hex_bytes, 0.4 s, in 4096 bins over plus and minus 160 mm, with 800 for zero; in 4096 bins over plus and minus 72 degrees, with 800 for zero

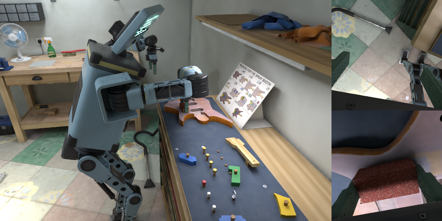R 101 639 1266, 1 100 0, -21 0 98, 79. L -102 519 1630, 1 100 1, 30 0 -95, 110. Base. Camera 711, -1 46 89, 100 2 0

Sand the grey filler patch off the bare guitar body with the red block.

7CE9458018008008005FA800800800800800800000800803801
